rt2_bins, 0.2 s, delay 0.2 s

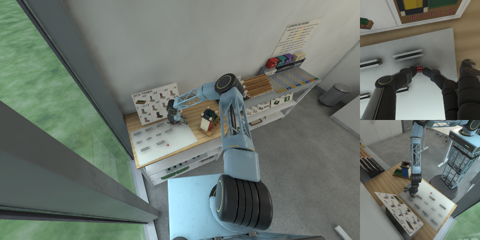R 780 169 37, 16 -5 -99, 8 -99 7, 12, tips 0 -19 176, 30 108 170, 0 15 178, -30 109 169. Camera 14 196 1088, 60 -6 -80, -10 -100 0

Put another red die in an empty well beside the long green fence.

0 127 128 135 128 128 128 255 128 128 128 128 128 128 128 128 128 128 128 128
